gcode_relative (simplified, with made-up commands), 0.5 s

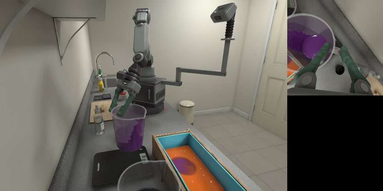R 508 165 218, 60 -12 -79, -13 -99 6, 28. Camera 916 538 459, -80 -50 -32, -52 85 -2

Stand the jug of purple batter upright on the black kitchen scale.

G91 G1 X14.5 Y-41.4 Z-47.4 A2.2 B-0.2 C-9.3 S0.0
